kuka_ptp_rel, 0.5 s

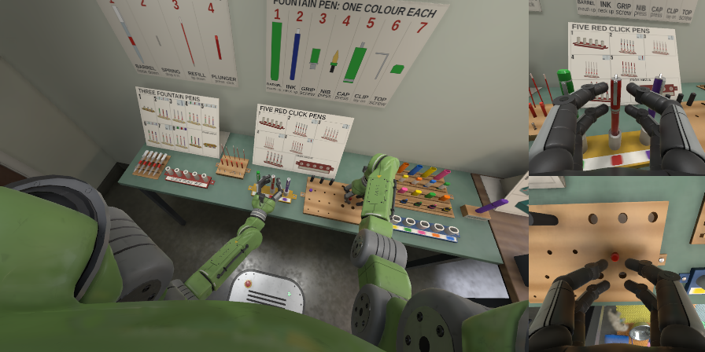R joints 11 7 37 45 145 109 -136, 541 -289 40, -1 0 -100, 0 -100 0, 23, tips 18 -19 146, 18 19 146, -18 19 146, -18 -19 147. L joints -26 -15 -3 85 32 31 46, 518 70 102, 99 -15 -2, -15 -99 0, 25, tips 19 20 146, 18 -20 146, -18 -20 146, -18 20 146. Torso joints 806. Base. Camera 100 14 840, 51 11 -86, 22 -98 0

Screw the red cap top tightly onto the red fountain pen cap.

R: PTP_REL {A1 0.02, A2 0.82, A3 -1.35, A4 -0.68, A5 0.81, A6 -1.67, A7 0.80}
R: GRIP(22.4)
L: PTP_REL {A1 0.06, A2 0.03, A3 0.01, A4 0.00, A5 -0.02, A6 -0.09, A7 0.06}
L: GRIP(25.2)
